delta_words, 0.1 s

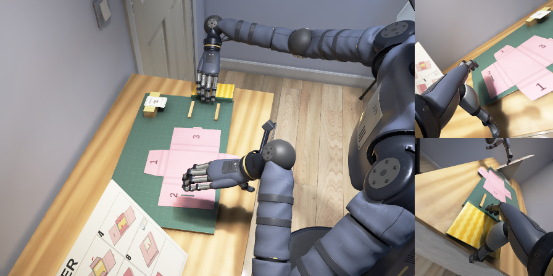R 11 852 1025, -2 99 -13, -14 -14 -98, 96, tips 15 -20 119, 21 114 121, 4 114 122, -13 115 117, -28 111 98. L 18 778 554, -13 99 11, 98 14 -13, 96, tips 15 36 106, 21 -130 107, 4 -130 108, -13 -131 104, -31 -125 83. Base. Camera 872, -1 73 68, 100 1 0

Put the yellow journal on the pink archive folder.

R right 0 close 1t500512505i500487505m500487504r500488505l500490507 L right 0t500500500m500500500 B500500500
